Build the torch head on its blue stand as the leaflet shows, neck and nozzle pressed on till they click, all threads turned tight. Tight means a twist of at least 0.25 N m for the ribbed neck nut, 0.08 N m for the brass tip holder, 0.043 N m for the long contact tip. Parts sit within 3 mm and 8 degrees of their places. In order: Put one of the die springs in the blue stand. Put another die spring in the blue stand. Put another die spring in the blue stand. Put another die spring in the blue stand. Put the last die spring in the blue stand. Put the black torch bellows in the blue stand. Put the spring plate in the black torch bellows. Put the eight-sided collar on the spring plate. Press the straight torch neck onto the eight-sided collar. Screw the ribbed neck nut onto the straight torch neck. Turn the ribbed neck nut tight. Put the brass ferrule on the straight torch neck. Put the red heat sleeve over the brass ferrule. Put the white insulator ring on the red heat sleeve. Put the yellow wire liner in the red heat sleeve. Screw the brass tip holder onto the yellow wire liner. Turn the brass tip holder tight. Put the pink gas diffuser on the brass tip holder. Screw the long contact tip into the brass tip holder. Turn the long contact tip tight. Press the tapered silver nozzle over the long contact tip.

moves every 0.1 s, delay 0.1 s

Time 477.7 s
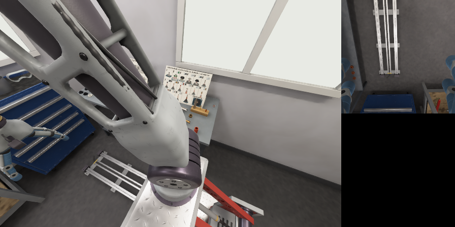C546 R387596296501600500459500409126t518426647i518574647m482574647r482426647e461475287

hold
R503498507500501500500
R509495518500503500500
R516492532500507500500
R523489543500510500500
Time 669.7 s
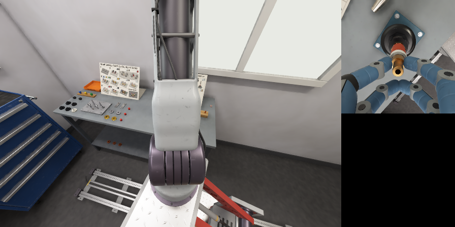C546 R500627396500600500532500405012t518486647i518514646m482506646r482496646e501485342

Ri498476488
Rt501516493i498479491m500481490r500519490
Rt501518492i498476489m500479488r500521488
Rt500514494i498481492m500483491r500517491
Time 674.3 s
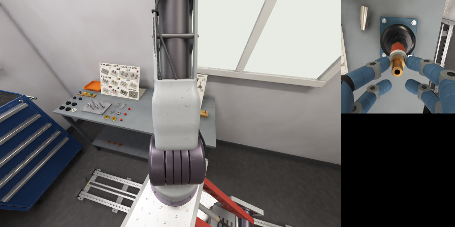C546 R500627398500600500483500401018t518483646i518517647m482517646r482483647e501486344

R500500500500501500500t500499500i500500499m500496500r500506500
R500500500500502500500t500499500m500496501r500506500
Rm500496501r500506500
R500500500500501500500m500495500r500506500
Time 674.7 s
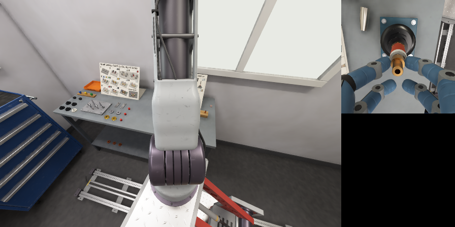C546 R500627398500600500481500402018t518483647i518517646m482513647r482490647e501486344

R500500501500501500500i500501501m500494500
R500500501500502500500i500501500m500496499r500502499
R500500501500503500500t500508497i500491497m500490495r500510495
R500500500500505500500t500514494i500481492m500482490r500519489
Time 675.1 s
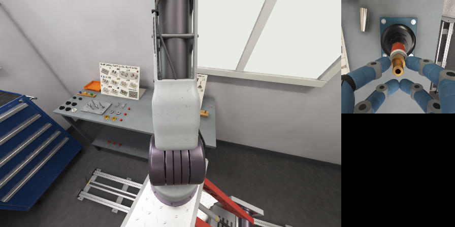C546 R500627399500600500479500402019t518483647i518518647m482508647r482494647e501486344

R500500501500510500500t500518492i500476489m500476486r500525485
R501500502500516500500t500516493m500477487r500524486
R502500504500526500500
R503500505500537500500
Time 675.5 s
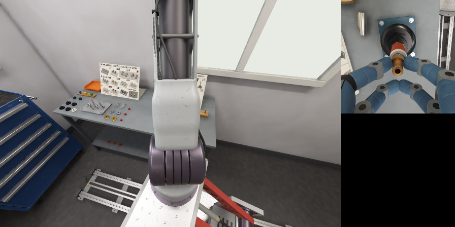C546 R500627399500600500465500406012t518486646i518514645m482506646r482496646e501486344

R505500506500547500500
R507500506500555500500
R508500505500559501500
R509500503500559501500
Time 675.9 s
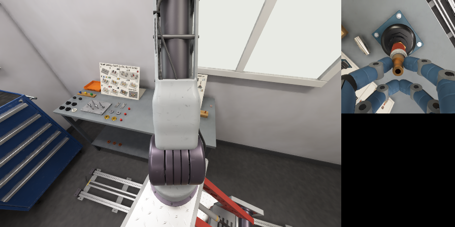C546 R502627401500600500416500446012t518486646i518514645m482506646r482496646e502487345

R510500501500559500500
R510501499500559500500
R509500497500559500500
R508500495500559500500
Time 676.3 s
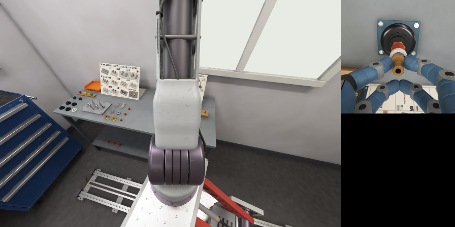C546 R506627402500600500404500529012t518487646i518514645m482506646r482496646e504487346

R507501494500559500500
R506500492500560500500
R504500491500560500500
R502500491500559500500
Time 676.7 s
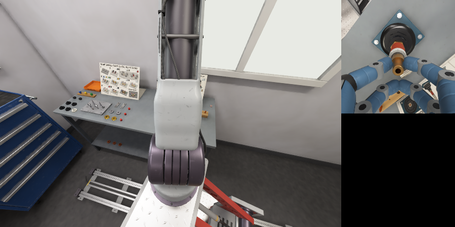C546 R509627399500600500469500595012t518487646i518514645m482506646r482496646e506486344

R500501491500559500500
R498501491500559500500
R496500492500559500500
R494500493500559500500
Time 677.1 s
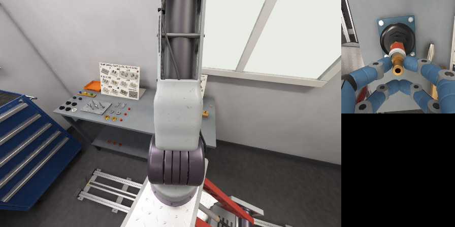C546 R509627395500600500542500591012t518486646i518514645m482506646r482496646e506485343

R493501494500560500500
R492501496500560500500
R491501498500560500500
R491501500500559500500
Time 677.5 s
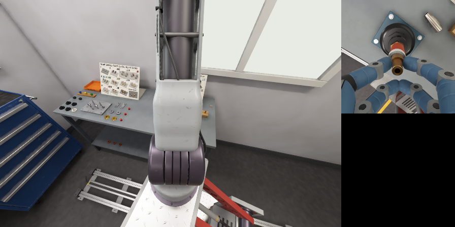C546 R506627393500600499596500527012t518486646i518513645m482506646r482496646e504484341

R491501502501559500500
R491501504500560500500
R492500505500560501500
R494500507500558501500
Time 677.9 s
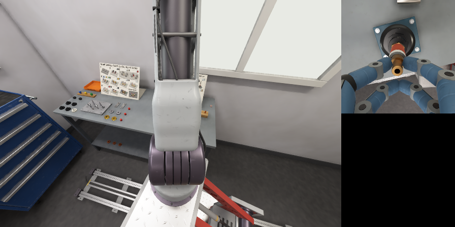C546 R502627394500600500583500445012t518486646i518514645m482506646r482496646e502485342

R496501507500549500500
R497501506500538500500
R499500503500522500500
hold
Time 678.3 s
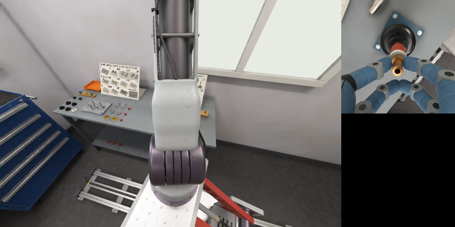C546 R500627396500600500527500404012t518486646i518514645m482506646r482496646e501485343

R500501500t500516493i500480491
hold
Rt500512495i500484494m500483491r500518491
Rt500504498i500494498m500494497r500506497
R500500500500499500500t500499500i500500499m500501500r500499500
Ri500500499
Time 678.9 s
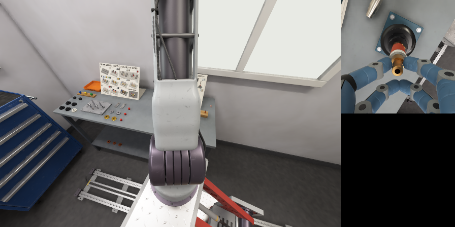C546 R500627397500600500520500402013t518485646i518514646m482507646r482496646e501486343

R500501500500498500500i500501500
R500501500500497500500t500499500m500500499r500500499
R500500499500493500500t500497500i500502500m500502500r500498500
R501500497500480500500t500494500i500506500m500507500r500493500
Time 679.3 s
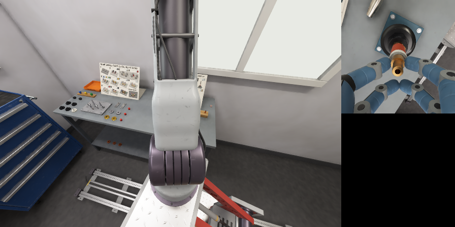C546 R500627396500600500523500403016t518484646i518516645m482508646r482494646e501486343

R503500495500465500500i500507500m500510500r500490500
R505500493500452500500t500498500i500504501r500489500
R506500493500444500500t500501500i500501501
R508500494500440500500t500502501i500498501m500502501
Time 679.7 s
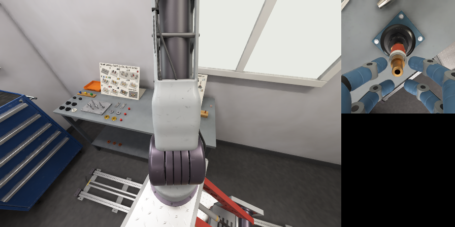C546 R501627395500600500564500423028t518478646i518522646m482517646r482485646e502485342

R509500497500439500500
R510499499500439499500i500498500
R510500500500439499500
R509500502500439500500i500499500
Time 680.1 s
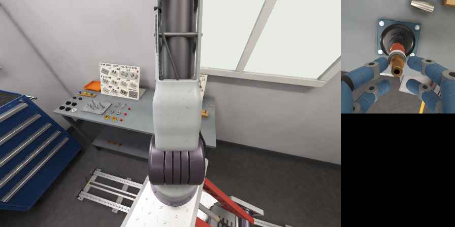C546 R505627393500600500600500499024t518480647i518521647m482519647r482481646e504484341

R508500505500439500500
R507500507500439500500
R506500508500439499500
R504500509500439499500
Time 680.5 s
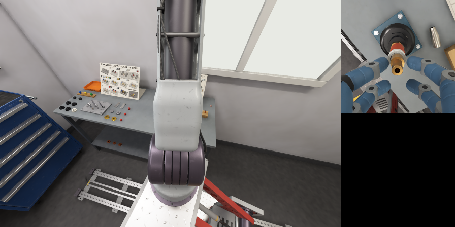C546 R508627395500600500564500577023t518480647i518520647m482519647r482481646e506485342

R502500509500439500500
R500500510500439500500
R498500509500439500500
R495500509500439500500
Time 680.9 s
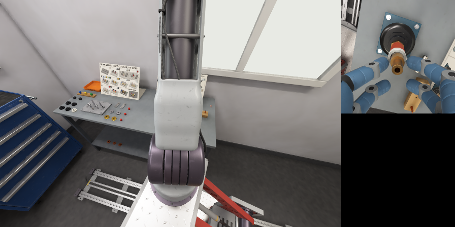C546 R509627399500600500471500596023t518480647i518520647m482519647r482481646e506487345

R493500508500439500500
R492500506500438499500
R492500504500439499500
R491500502500439500500
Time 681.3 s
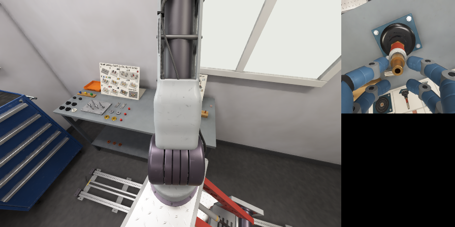C546 R507627402500600500412500547023t518480647i518520647m482519647r482481646e505487346

R490500500500439500500
R490500498500439500500
R491500495500439500500
R492500493500439500500
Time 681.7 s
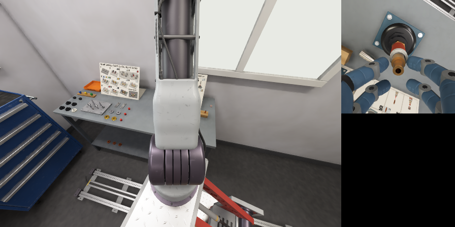C546 R503627402500600500407500462023t518480647i518520647m482519647r482481646e503488346

R494500493500441500500
R496500493500450500500
R498500494500461500500
R499500497501478500500
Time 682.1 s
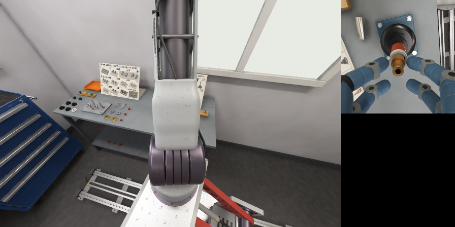C546 R500627399500600499465499406023t518480647i518520647m482519647r482481646e501487344

hold
R500500500500499500500
hold
Rt501503499i500498500m500498500r500501500
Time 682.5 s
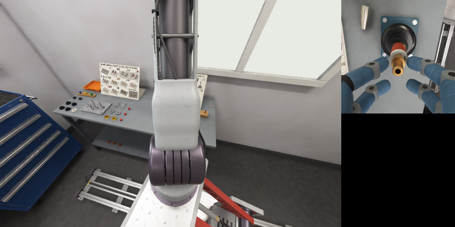C546 R500627398500600500484500401023t518480647i518520647m482519647r482481646e501486344

R500500500500501500500t501506499i500495500m500494500r500504500
Rt500506500
R500500500500502500500t500505500i500495500m500494500r500504500
Rt500499500i500500499m500494500r500504501
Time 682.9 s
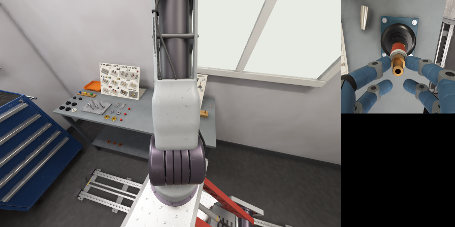C546 R500627398500600500483500401016t519485647i518517647m482514647r482484646e501486344

R500500499500501500500i500500499m500494499r500504500
R500500499500501500500m500494499r500505500
R500500500500502500500m500495500r500506500
Ri500501500m500496500r500505500
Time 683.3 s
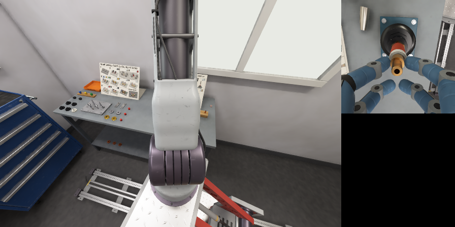C546 R500627398500600500481500402018t519483647i518516646m482507646r482489647e501486344

R500500500500501500500r500505500
R500500500500502500500t500504499i500496499m500495498r500505498
R500500501500503500500t500511496i500486495m500486493r500514493
R500500501500505500500t500517492i500478490m500478487r500522487
